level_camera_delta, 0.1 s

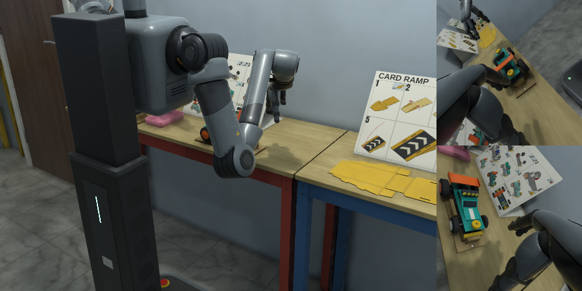R 168 505 1378, 0 100 1, -3 -1 100, 96, tips 16 -13 122, 29 106 123, 6 107 124, -13 40 66. L -166 523 1663, 1 100 1, -77 0 63, 96, tips 16 13 121, 29 -106 123, 6 -107 124, -13 -40 67. Base. Camera 673, -2 41 91, 100 4 0

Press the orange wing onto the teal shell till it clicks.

R502500497499498500500t500500500i500500500m500501501r500500500 L500500500t500500500i500500500m500500500r500500500 B500500500
